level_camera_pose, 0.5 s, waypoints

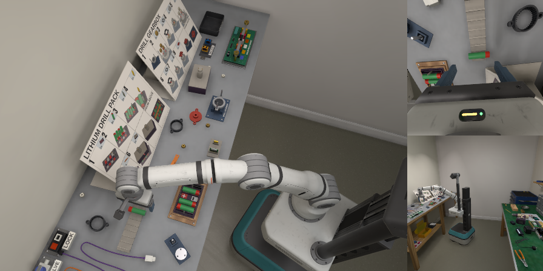R -180 1097 316, 0 100 -4, -96 1 28, 90. Camera 1187, 4 88 48, 100 -5 0
R455774329500600496404501528090

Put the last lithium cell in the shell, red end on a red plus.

R451777328500600500404500528090
